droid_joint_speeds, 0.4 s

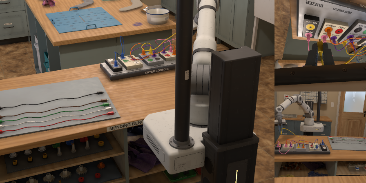R joints 30 52 64 38 47 -74, 773 -300 168, 53 21 -82, -36 93 0, 11. Torso joints 544. Base. Camera -1238 728 937, 85 -30 -44, -35 -94 -2

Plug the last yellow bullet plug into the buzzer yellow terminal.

[-0.02, 0.15, -0.21, -0.07, 0.06, 0.09, 1.00, 0.000, 0.000, 0.000, 0.000]
